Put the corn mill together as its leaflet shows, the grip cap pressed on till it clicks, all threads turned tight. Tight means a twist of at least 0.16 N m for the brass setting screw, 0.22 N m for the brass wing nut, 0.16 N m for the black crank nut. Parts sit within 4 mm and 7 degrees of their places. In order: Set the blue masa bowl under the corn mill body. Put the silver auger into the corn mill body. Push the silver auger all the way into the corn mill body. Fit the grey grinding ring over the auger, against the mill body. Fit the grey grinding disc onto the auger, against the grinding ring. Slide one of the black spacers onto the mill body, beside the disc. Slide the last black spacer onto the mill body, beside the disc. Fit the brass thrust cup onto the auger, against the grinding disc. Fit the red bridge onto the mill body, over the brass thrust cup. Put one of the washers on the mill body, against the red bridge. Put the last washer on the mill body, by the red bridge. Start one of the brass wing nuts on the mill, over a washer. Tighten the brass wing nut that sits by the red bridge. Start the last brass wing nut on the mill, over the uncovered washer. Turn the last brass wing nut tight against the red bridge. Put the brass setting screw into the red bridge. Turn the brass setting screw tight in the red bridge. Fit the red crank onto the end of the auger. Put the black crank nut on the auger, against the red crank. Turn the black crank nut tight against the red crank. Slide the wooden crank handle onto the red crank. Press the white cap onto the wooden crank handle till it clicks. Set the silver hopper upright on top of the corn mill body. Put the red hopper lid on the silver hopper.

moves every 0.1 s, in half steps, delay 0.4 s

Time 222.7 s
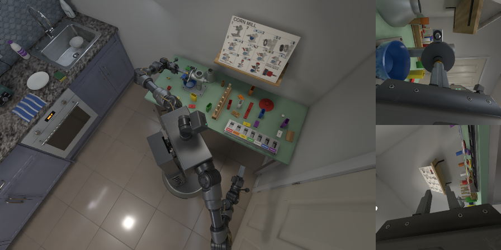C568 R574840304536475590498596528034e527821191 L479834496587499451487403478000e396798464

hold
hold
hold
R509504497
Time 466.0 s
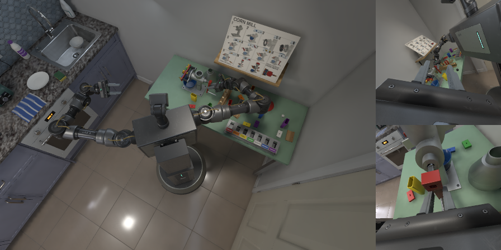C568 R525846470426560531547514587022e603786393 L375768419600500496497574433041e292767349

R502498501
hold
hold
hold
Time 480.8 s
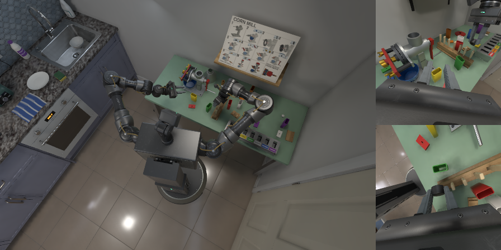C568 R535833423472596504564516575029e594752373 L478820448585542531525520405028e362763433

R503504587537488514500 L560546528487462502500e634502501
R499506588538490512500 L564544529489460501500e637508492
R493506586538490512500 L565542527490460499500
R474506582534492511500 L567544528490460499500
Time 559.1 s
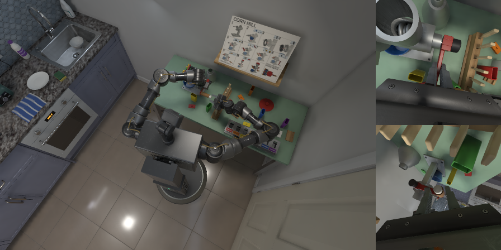C568 R528833435451554568461556427033e609792346 L514835462519592534588499452009e442759432

R500500500 L506526513521498488500
L508526515521498488500
L509522518521500488500
L511520518521500488500
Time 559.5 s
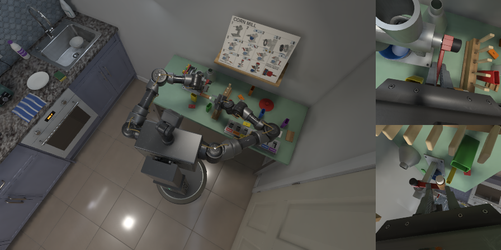C568 R528832434451554568461556427033e609792346 L515839462527584547588499452009e439762434

L510518520521500488500
L512516521521500488500
L512512523521500488500
L513510523519500487500
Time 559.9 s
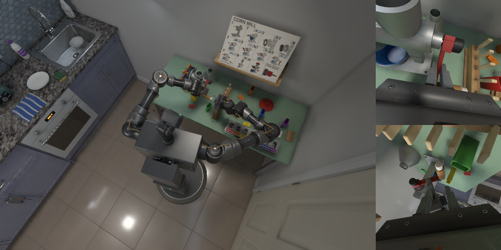C568 R528832434451554568461556427033e609792346 L516844465533573560588499452009e439767435

L513508525521500488500e509516497
L513506525520500490500
L512502527521500488500
L514500528521500488500
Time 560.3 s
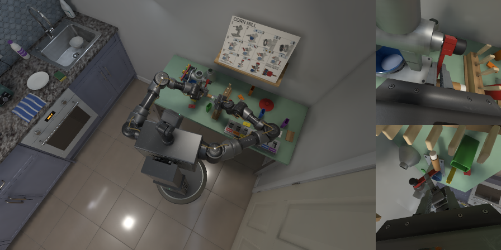C568 R528832434451554568461556427033e609792346 L519847469539559571588499452009e440772436

L512498523516500490500
hold
L503498505501500498500
hold
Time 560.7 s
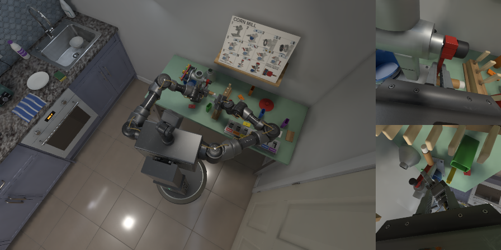C568 R528832434451554568461556427033e609792346 L521848474543545578588499452009e442776435

hold
hold
hold
R502500501
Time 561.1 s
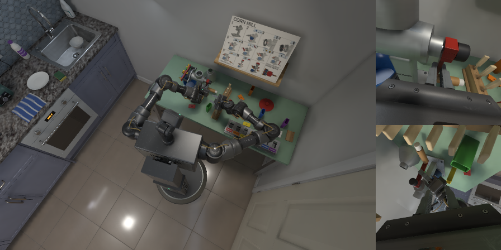C568 R528832434451554568461556427033e609792346 L522848476545537582588499452009e443778434

hold
hold
R499500502
hold
hold
L503498505501500498500
L504498508503500499500e495508503
L504498508503500499500
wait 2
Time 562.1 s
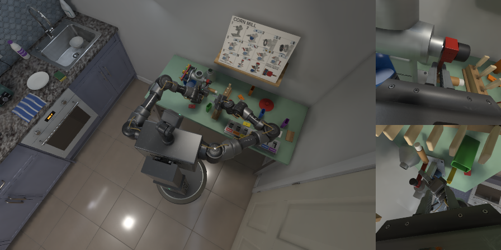C568 R528832435451554568461556427033e609792346 L522848476545537582588499452009e443778434

hold
R506508462489490501500 L501500503498500499519
R514514425479480501500 L500498500
R519516401472474502500 L490490480
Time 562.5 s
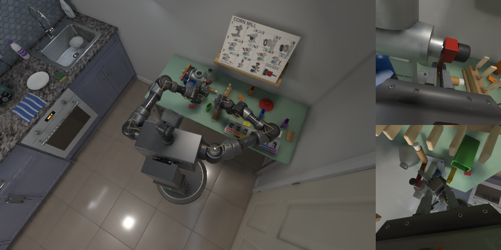C568 R528832435451554568461556427033e609792346 L523848477545534582588499452009e443779435

R517514401472472502500 L476480457497502501500
R516514400472472502500 L468474437491510501500
R513514401470472501500 L465470432483518501500
R516514400470472501500e510478463 L468464431476522503500
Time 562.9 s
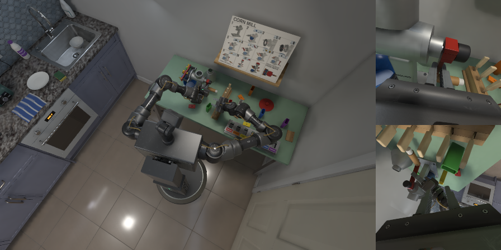C568 R530834425445560558468549419033e611790341 L523848477545534582588499453015e443779435

R516512406472474502500 L468464431473524504500
R512508437483482501500 L468460431472528503500e427438516
L468458431472528503500
R499500497498498499500 L468456431472528503500
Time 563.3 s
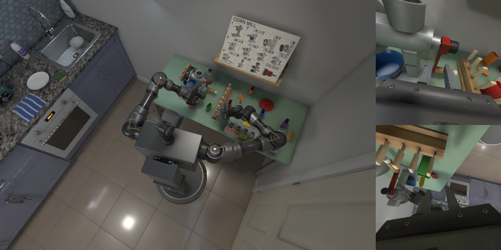C568 R533837405436568535484532407033e614787331 L516842464551541576584496446028e435776438

L466458430472528503500
R500500500 L466456430472528503500
L466454430472528503500
L466452428472528503500e426460495
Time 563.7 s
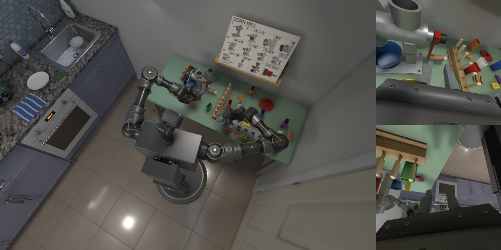C568 R535839395432571521493523403033e615784326 L510834451562555557573486433028e421764441

L466452428472528503500
L464452429472530503500
L464452429472530503500
L461452431472528503500
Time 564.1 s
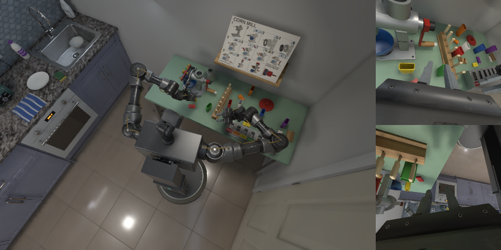C568 R535839395433571521493522403033e615784326 L503825437569564533560474425028e406756442

L462450429473528506500
L462450429473530506500e450480486
L465450434473528504500e454484487
L476468457480518502500
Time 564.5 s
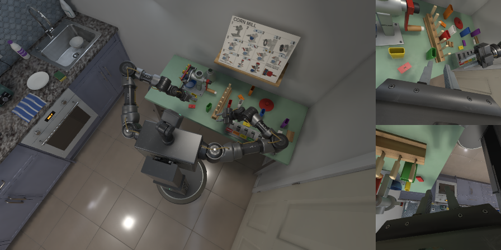C568 R535839395433571521493522403033e615784326 L497817425571569510548462421028e392751441

hold
L499498496
hold
L501500498
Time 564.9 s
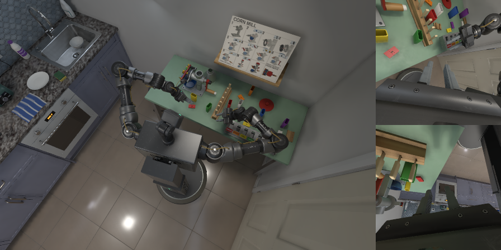C568 R535839395433571521493522403033e615784326 L489806410568571482533448421028e382747438

hold
hold
hold
hold
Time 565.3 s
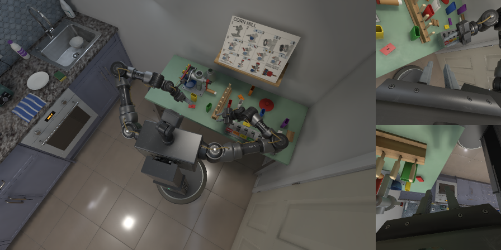C568 R535839395433571521493522403033e615784326 L488805409568571479532446422028e380747438

B507500497
B519500491
B533500484
B545499478
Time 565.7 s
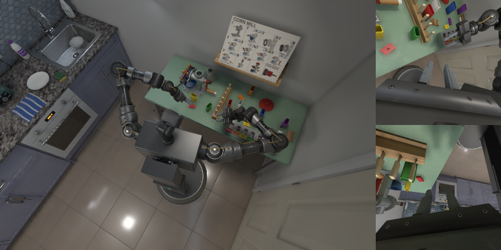C568 R535839395433571521493522403033e615784326 L488805409568571479532446422028e381747438

B555499473
B562498471
B566498470
B567498468
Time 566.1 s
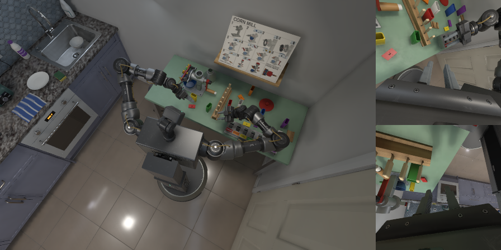C568 R540838400433571523491522403033e617784329 L493805416567571478530447421028e385747446

B565498470
L502500501 B559498473
B549499478
B539499483
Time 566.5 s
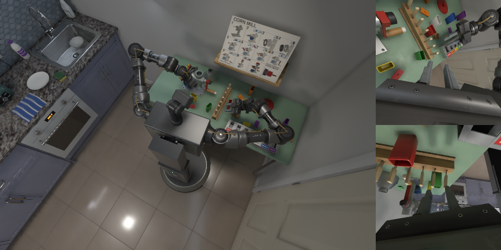C568 R556839417435571528482522404033e626784339 L510805437565571472523446419028e404747474

L494496494 B526500488
B512500494
hold
hold
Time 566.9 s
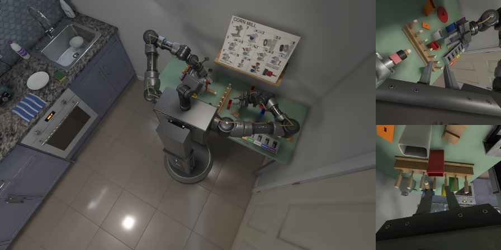C568 R571839432437571533475522406033e635784348 L528806455562571467517446417028e425747501

hold
hold
hold
hold
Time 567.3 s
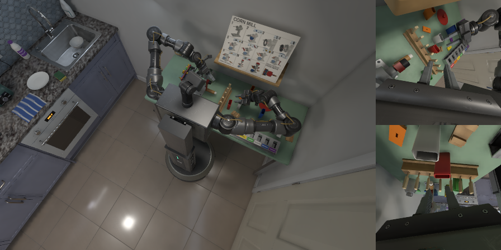C568 R574839434438571534474522406033e638784351 L531805458562571466516446417028e431747508

hold
hold
L490522537506496508500
L482546576512492516500
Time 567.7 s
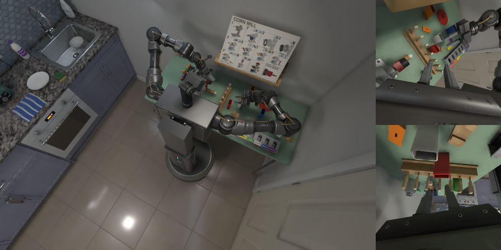C568 R574839434438571534474522406033e638784351 L531805458562571466516446417028e431747507

L476560600515490524500
L476560601519488527513
L481558599520488528500
L487556599522488528533e536484493
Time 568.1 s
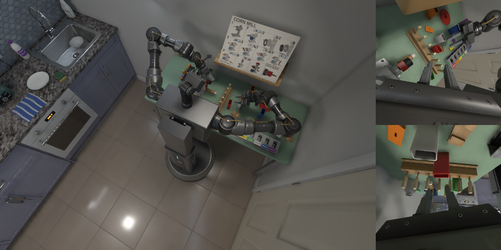C568 R574839433438571534474522406033e638784351 L529808462560574469519449416028e431747508

L493556599522488528500e549484491
L499556601522488528500e562490491
L506560599522488528500e575498490
L514562593523488526500
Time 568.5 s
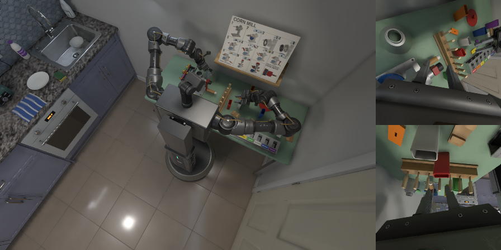C568 R574839434438571534474522406033e638784351 L525820482548586483533464413047e432747508

L521572572522488524500
L522576549519490521500
L515552524
L508522509505498504500
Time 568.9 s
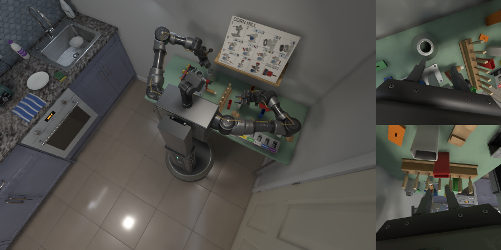C568 R574839434438571534474522406033e638784351 L525832502531595500545485412061e443745506

hold
hold
hold
hold
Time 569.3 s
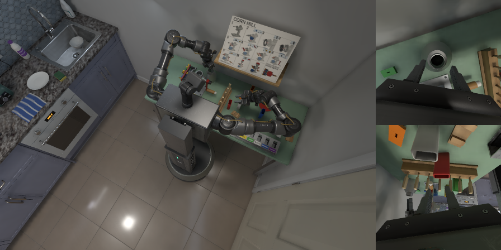C568 R574839434438571534474522406033e638784351 L529844511519598511551499414061e459751504

hold
hold
L501500498
hold
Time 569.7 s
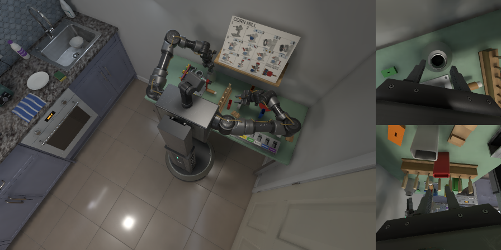C568 R574839434438571534474522406033e638784351 L529844511519597511551500414061e459751504

hold
hold
hold
L501514504
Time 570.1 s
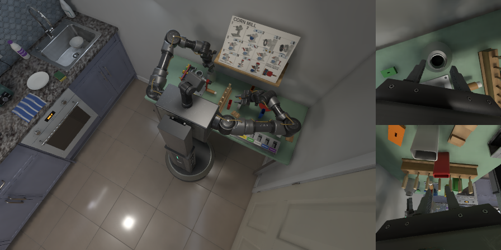C568 R574839434438571534474522406033e638784351 L529844511519597511551500414061e459751504

L501528509
L503540509
L506538506
L506528502
